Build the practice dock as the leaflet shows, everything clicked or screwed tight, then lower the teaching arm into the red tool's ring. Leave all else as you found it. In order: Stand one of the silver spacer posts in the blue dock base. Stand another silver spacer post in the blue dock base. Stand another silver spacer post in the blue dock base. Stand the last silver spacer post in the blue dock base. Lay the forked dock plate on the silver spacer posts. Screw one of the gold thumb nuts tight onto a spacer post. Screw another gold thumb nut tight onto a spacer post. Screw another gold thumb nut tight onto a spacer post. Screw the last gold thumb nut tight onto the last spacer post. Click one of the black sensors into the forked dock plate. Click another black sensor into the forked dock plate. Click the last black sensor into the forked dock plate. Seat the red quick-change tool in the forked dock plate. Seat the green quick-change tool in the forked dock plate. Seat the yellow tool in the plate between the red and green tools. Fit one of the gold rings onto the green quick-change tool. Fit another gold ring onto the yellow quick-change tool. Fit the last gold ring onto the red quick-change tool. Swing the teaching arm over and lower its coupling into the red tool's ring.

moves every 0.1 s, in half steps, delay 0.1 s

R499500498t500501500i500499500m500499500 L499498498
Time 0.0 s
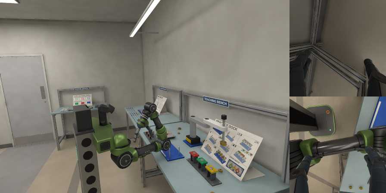C509 R487625515500600500588500547126t500425646i512574647m488574647e526650538 L537784660542588523423548458126t500575645i512426647m488426647e452712614

R497484499496500508500t500509500i500491500m500491500 L491508494498500501500
R496460501490498517500t500512500i500488500m500488500 L477524487498500504500
R484426499478496535500t500511500i500489500m500489500 L453546474496500508500
R470398492467494551500t500510499i500490499m500490499 L428564462496500508500
R458374485458494563500t500511500i500489500m500489500 L406568448497500507500
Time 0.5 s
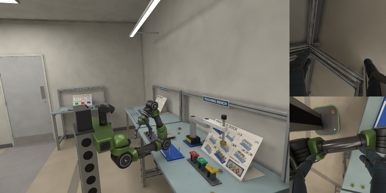C509 R485616514485598491586518548103t500439646i512559647m488559647e525648539 L531790657539589521421545458126t500575645i512426647m488426647e448716612

R450360481454494568500t500511500i500489500m500489500 L390560439498500501500
R452352480455494569500t500512500i500488500m500488500 L383540435502500496500
R455348480455494569500t500511500i500489500m500489500 L377518434504500492500
R462346483454494568500t500511500i500489500m500489500 L372498447507496488500
R468344485454494568500t500511500i500488500m500488500 L366482468507490488500
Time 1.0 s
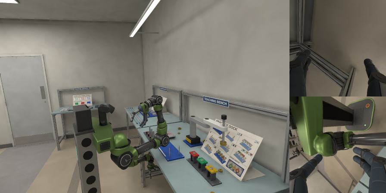C509 R475587510445574462564567538069t500456646i512543647m488543647e523643542 L509798645541588522422547458126t500575645i512426647m488426647e424733599

R473342489453494566500t500512500i500488500m500488500 L362470497507484488500
R478342493455494565500t500512500i500488500m500488500 L364462521508478490500
R486342497453494566500t500512500i500489500m500489500 L366458538508472490500
R495342503453494566500t500510497i500492498m500492498 L369458549508468490500
R508344512451494567500t500504500i500496500m500496500 L371456552507466493500
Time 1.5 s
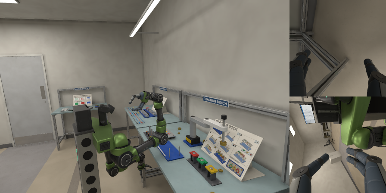C509 R471555509423529443525596515035t500474645i512526647m488526647e521641545 L482791649544584533433555449126t500575645i512426647m488426647e400738587

R519346521451494567500t500508498i500493499m500493499 L371454552507466493500
R531350532450494568500t500517494i500486496m500486496 L373452551508464494500
R545356542450492568500t500505499i500496499m500496499 L371450549510462493500
R558366553449492567500t500493502i500504501m500504501 L372450547510460493500
R567376563449492567500 L371448545510460493500
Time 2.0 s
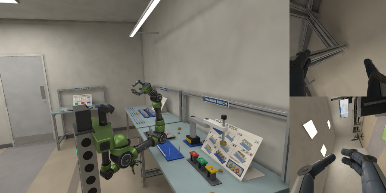C509 R478524515425474439481597483019t500482643i512519645m488519645e518641548 L456781660539579547450561438126t500575645i512426647m488426647e390738577

R577388573448494565500 L371448542511460495500
R584398580448494565500 L372446539511460495500
R592414588448494565500 L371446538512458497500
R596428594448492565500 L371446535512456497500
R600446604445492565500 L369446532512456497500
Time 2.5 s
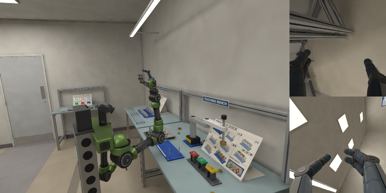C509 R495503531450427454445568451031t500475645i512523646m488523646e516641551 L430771668527574561471567431126t500575645i512426647m488426647e389737568

R602462610444492563500 L368446530513456498500
R601480612444494563500 L367448526513456498500
R601496615445494562500 L366448524514456500500
R598514615444494560500 L365452522513456501500
R595530617444492560500 L363454519513456501500
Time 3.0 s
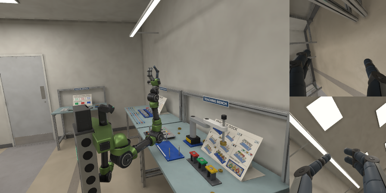C509 R517498555489402485429518432031t500475645i512523646m488523646e513642553 L403760674508568573493573432126t500575645i512426647m488426647e393736564

R590548613444492560500 L363458516513456501500
R582564613444492560500 L361462513511456502500
R573578607441494560500 L360466511511456502500
R567592602441494560500 L359468507509456503500
R556606592440494558500 L359468500509456503500
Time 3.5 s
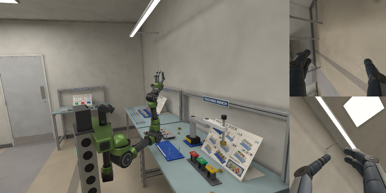C509 R535510579529407523436463432031t500475645i512523646m488523646e510642556 L375753677485563577513578439126t500575645i512426647m488426647e398737567

R547616586442492557500 L359468492508458504500
R534612571447494551500 L373470488508462504500
R523598555456494542500 L395474485508468504500
R511568534469496529500 L429480488505478504500
R504538517482498517500 L458488492
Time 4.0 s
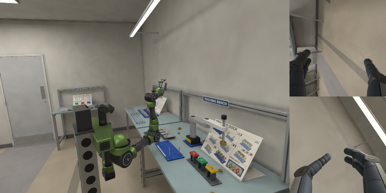C509 R543532594554434552457425449031t500475645i512523646m488523646e508641558 L351747675466558574525581447126t500575645i512426647m488426647e399738574

hold
hold
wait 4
R498498494
hold
R500498493 L501496497
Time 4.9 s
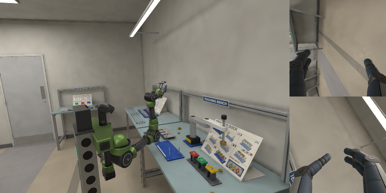C509 R543534595556437554460422452031t500475645i512523646m488523646e507641558 L349747675464558573525582448126t500575645i512426647m488426647e399738574

hold
R499498496
hold
hold
R498496497
R499490496e502492499 L500492500e500492500
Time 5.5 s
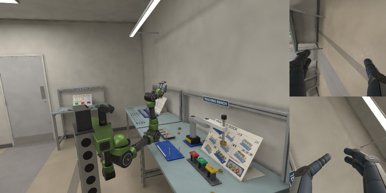C509 R543534594556437554460422452031t500475645i512523646m488523646e508641558 L349746675464558573525582448126t500575645i512426647m488426647e399738574

R499482496e502482499 L500482500e500482500
R499470496e502472499 L500470500e500470500
R498460497e500462500 L499458498e500460500
R498450497e500452500 L499448498e500452500
R498438497e500440500 L499438498e499446503
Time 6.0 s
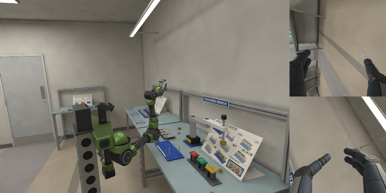C509 R543528594556437554460422452031t500475645i512523646m488523646e507635558 L349741675464558573525582448126t500575645i512426647m488426647e399732574

R499430496e502432499 L499430498e496444505
R499432496e502434499 L499432498e498444504
R499436496e502436499 L499434498e498444504
R499440496e502442499 L499440498e500444500
R498440497e500442500 L499440498e500444500
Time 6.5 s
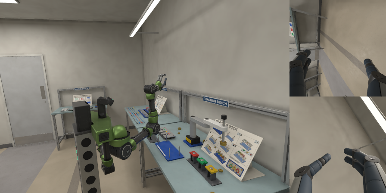C509 R543515594556437554460422452031t500475645i512523646m488523646e508622558 L349728675464558573525582448126t500575645i512426647m488426647e399721575

R498444497e500446500 L499444498e501444497
R498442497e500444500 L501442497e502444499
R499444496e502446499 L501444497e501444497
R499444496e502446499 L501446497e501444497
R499444496e502444499 L499444498e500444500
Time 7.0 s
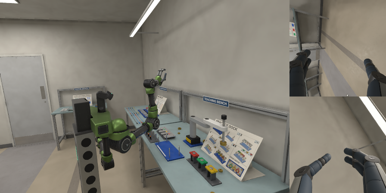C509 R543504594556437554460422452031t500475645i512523646m488523646e507611558 L349717675464558573525582448126t500575645i512426647m488426647e399710575

R499444496e502446499 L499444498e500444500
R498444497e502446499 L499442498e500444500
R498442497e502444499 L499442498e500444500
R498444497e500446500 L499442498e500444500
R499442496e502444499 L499442498e500444500
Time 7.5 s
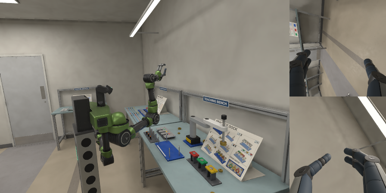C509 R543493594556437554460422452031t500475645i512523646m488523646e507600558 L349706675464558573525582448126t500575645i512426647m488426647e399699575

R499444496e502446499 L499444498e500444500
R499442496e502444499 L499442498e500444500
R499442496e502444499 L501442497e500444500
R499442496e502444499 L501442497e500444500
R497444495e502446499 L501444497e500444500
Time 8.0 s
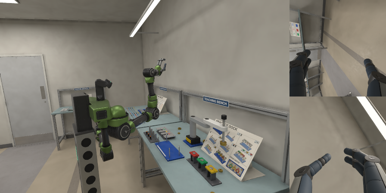C509 R543481594556437554460422452031t500475645i512523646m488523646e508588558 L349694675464558573525582448126t500575645i512426647m488426647e399687575

R497446495e500448500 L499446498e501444497
R497444495e500444500 L499442498e500444500
R499444496e502446499 L499444498e500444500
R499442496e502444499 L499442498e500444500
R499442496e502444499 L499442498e500444500
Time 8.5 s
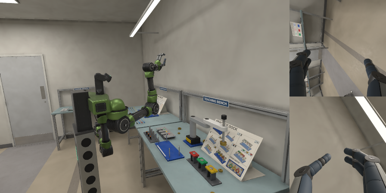C509 R543470594556437554460422452031t500475645i512523646m488523646e507577558 L349683675464558573525582448126t500575645i512426647m488426647e399676575

R499446496e502448499 L499446498e501444497
R499454496e502456499 L501454497e503444493
R499464496e502466499 L501464497e503452493
R499476496 L501476497e502466496
L499486498
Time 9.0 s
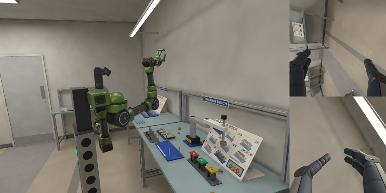C509 R543462594556437554460422452031t500475645i512523646m488523646e508569558 L349675675464558573525582448126t500575645i512426647m488426647e399666574

R498494497
hold
hold
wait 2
R499494496 L501494497
R499488496e502490499 L501488497e500490500
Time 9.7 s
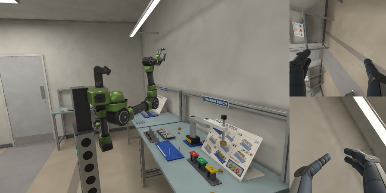C509 R543461595556437554460422452031t500475645i512523646m488523646e507568558 L349674675464558573525582448126t500575645i512426647m488426647e399665574

R499478496e502480499 L499478498e500480500
R498468494e502470499 L499468498e500468500
R498458494e502460499 L499458498e500458500
R498448494e502450499 L499446498e500450500
R499436496e502438499 L501436497e498444501
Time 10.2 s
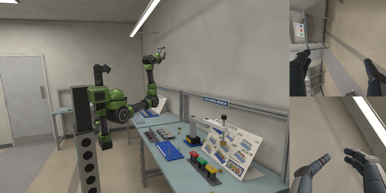C509 R543456594556437554460422452031t500475645i512523646m488523646e508562558 L349669675464558573525582448126t500575645i512426647m488426647e399659574

R499428496e500430500 L499428498e496442505
R498432497e500432500 L499432498e498442504
R497434495e500436500 L498434497e498442504
R497438495e500440500 L499438496e500442500
R499438496e502440499 L499438496e500442500
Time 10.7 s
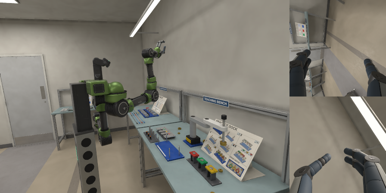C509 R543443594556437554460422452031t500475645i512523646m488523646e507549558 L349656675464558573525582448126t500575645i512426647m488426647e399648575

R499440496e502442499 L501440497e500442500
R499442496e502444499 L499442498e500442500
R498442494e502444499 L499442498e500442500
R498440494e502442499 L499440498e500442500
R498442494e502444499 L499440498e500442500
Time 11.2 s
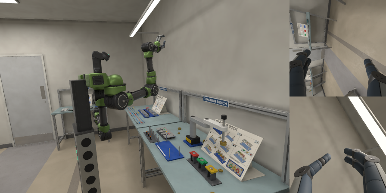C509 R543431594556437554460422452031t500475645i512523646m488523646e508537558 L349644675464558573525582448126t500575645i512426647m488426647e399636575

R499440496e502442499 L501438497e500442500
R498442497e500444500 L501442497e500442500
R498440497e500442500 L499440496e500444500
R497442495e500444500 L498444497e500444500
R498444494e502446499 L498444497e502444499
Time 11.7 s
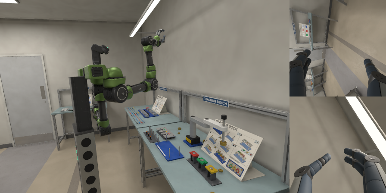C509 R543420595556437554460422452031t500475645i512523646m488523646e507526558 L349633675464558573525582448126t500575645i512426647m488426647e399625575

R498444494e502446499 L499444498e500444500
R499444496e502446499 L499442498e500444500
R499442496e502444499 L501442497e500444500
R499442496e502444499 L499442498e500444500
R498442494e502444499 L499442496e500444500
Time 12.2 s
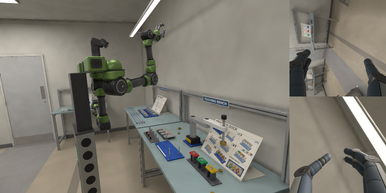C509 R543409595556437554460422452031t500475645i512523646m488523646e507515558 L349622675464558573525582448126t500575645i512426647m488426647e399614575

R498444494e502446499 L498444497e502444499
R498444494e502446499 L498442497e502444499
R498442494e502444499 L499442498e500442500
R499440496e500442500 L501440497e500442500
R498444497e500446500 L501444497e501442497
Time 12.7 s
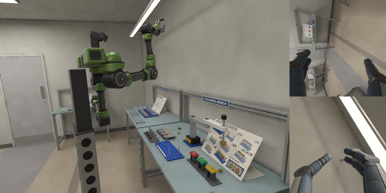C509 R543398594556437554460422452031t500475645i512523646m488523646e508503558 L349611675464558573525582448126t500575645i512426647m488426647e399602575

R498450497e500452500 L499450496e503442493
R497462495e502462499 L498460497e503448493
R498472494 L498472497e502462496
hold
L501492497
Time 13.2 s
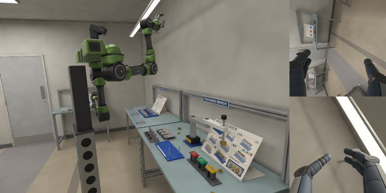C509 R543389595556437554460422452031t500475645i512523646m488523646e507496558 L349602675464558573525582448126t500575645i512426647m488426647e399593574

hold
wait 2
L498496497
hold
B502500500
B507500500
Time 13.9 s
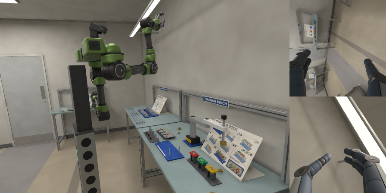C509 R543389595556437554460422452031t500475645i512523646m488523646e508496558 L349602675464558573525582448126t500575645i512426647m488426647e399593574

B515500500
B524499500
B533499500
B541499500
B548499500
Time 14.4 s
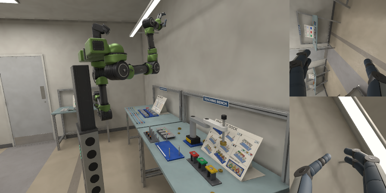C509 R552389599556437554460422451031t500475645i512523646m488523646e520496564 L358602680464558573526582448126t500575645i512426647m488426647e411593580

B552499500
B555499500
B557499500
B559499500
R495496493 B558499500
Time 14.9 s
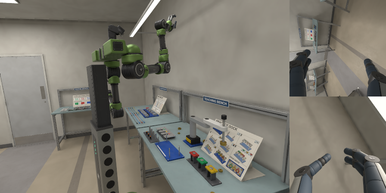C509 R578389612556437554460422452031t500475645i512523646m488523646e545496577 L384602693464558573525582448126t500575645i512426647m488426647e436593593

B556499500
B552498500
B548499500
B542499500
B534499500
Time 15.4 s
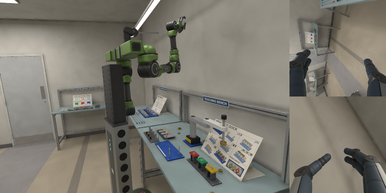C509 R603389625556437554460422452031t500475645i512523646m488523646e568496589 L408602705464558573525582448126t500575645i512426647m488426647e460593605

B526499500
B517500500
B508500500
hold
hold
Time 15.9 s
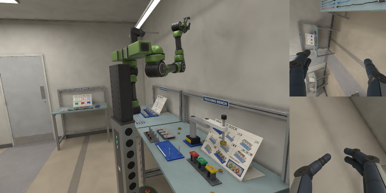C509 R611389629556437554460422452031t500475645i512523646m488523646e575496593 L417602710464558573525582448126t500575645i512426647m488426647e467593609

hold
hold
hold
hold
hold
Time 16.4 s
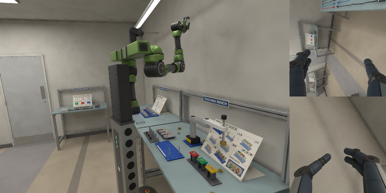C509 R611389629556437554460422452031t500475645i512523646m488523646e575496593 L416602710464558573525582448126t500575645i512426647m488426647e466593609

hold
hold
R487522495493496493500
R481552501484490487500
R475592505473484478500
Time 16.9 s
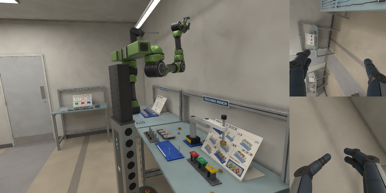C509 R609390629554437556459422453031t500475645i512523646m488523646e575499592 L416602710464558573526582448126t500575645i512426647m488426647e467593609

R467616508464482469500
R460640508457480462500
R455654509452480458500
R452662508451480456500
R453666506452480455500
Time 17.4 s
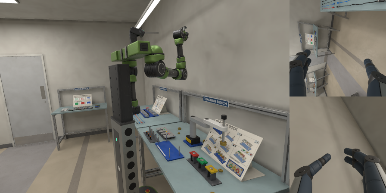C509 R602416632533446577446422468031t500475645i512523646m488523646e578520586 L416602710464558573525582448126t500575645i512426647m488426647e467593609

R453668506452480455500
R455668504453480457500
R455666502455480458500
R454666500454480461500
R454666497455480463500
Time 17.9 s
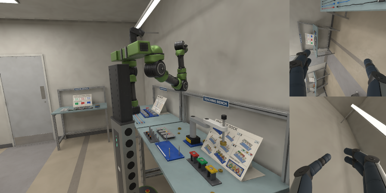C509 R593450635508468594428433484031t500475645i512523646m488523646e574544578 L416602710464558573525582448126t500575645i512426647m488426647e467593609

R452666497456480465500
R451666495457480466500
R448666495459480468500
R448666495458480471500
R447664493457478473500
